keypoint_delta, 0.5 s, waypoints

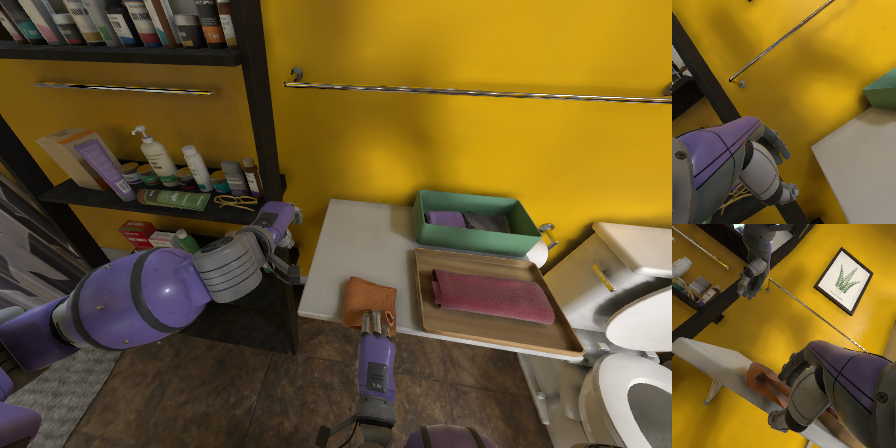R 73 519 190, 12 64 76, 10 -77 63, 44, tips 15 17 124, 24 77 126, 6 76 125, -10 40 66. L -100 373 354, 8 88 48, -13 48 -87, 35, tips 14 -22 125, 24 -72 125, 6 -72 125, -10 -40 66. Base. Head 9 45. Camera 533, 0 70 71, 100 0 0

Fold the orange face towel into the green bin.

R500502504499503498500496504t500500500i500500500m500500500r500500500 L500500500t500500499r500500500 B500500500 E501500
